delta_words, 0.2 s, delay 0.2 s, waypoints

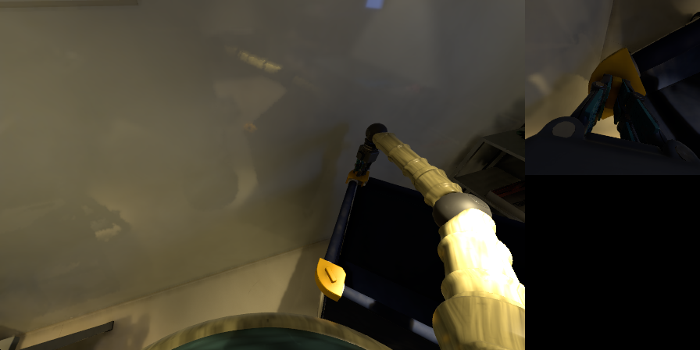R 513 717 827, 0 100 0, 30 0 -95, 15. Base. Head -5 42. Camera 767, 0 67 74, 100 0 0

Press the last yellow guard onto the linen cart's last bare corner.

R left 1 down 17 tipaway 0 close 15 B500500500 E500500
